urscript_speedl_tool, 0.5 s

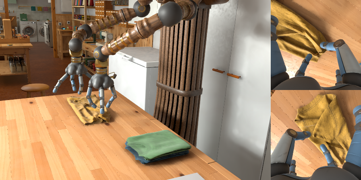R -350 496 1633, 0 100 0, 57 0 -82, 55, tips 0 -38 179, 140 0 161, 0 37 179, -140 0 161. L -170 507 1405, 0 100 0, 99 0 15, 49, tips 0 35 179, 140 0 160, 0 -34 179, -138 0 161. Base. Camera 1440, 1 28 96, 100 -3 0

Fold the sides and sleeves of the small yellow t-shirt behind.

speedl(in_tool([0.000, 0.010, 0.017, -0.01, 0.01, 0.24]), a=5) # right
rq_move(182) # right
set_thumb([0.000, 0.000, 0.000]) # right
set_index([0.000, 0.000, 0.000]) # right
set_middle([0.000, 0.000, 0.000]) # right
set_ring([0.000, 0.000, 0.000]) # right
speedl(in_tool([0.010, 0.004, 0.002, 0.00, 0.00, 0.06]), a=5) # left
rq_move(191) # left
set_thumb([0.000, 0.000, 0.000]) # left
set_index([0.000, 0.000, 0.000]) # left
set_middle([0.000, 0.000, 0.000]) # left
set_ring([0.000, 0.000, 0.000]) # left
set_base([0.000, 0.000, 0.000])
